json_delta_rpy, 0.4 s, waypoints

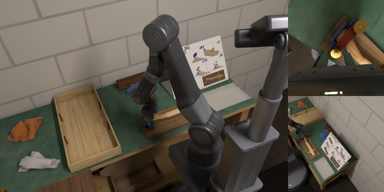R 359 143 88, 1 0 -100, 72 -69 1, 40. Base. Camera -489 429 1050, 72 -22 -66, -36 -93 -7

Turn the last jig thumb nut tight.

{"arm": {"position": {"x": 0.2, "y": -0.2, "z": 0.7}, "rotation": {"roll": -0.2, "pitch": 0.4, "yaw": 55.1}}, "base": {"forward": 0.0, "left": -0.2, "turn_left": 0.0}}
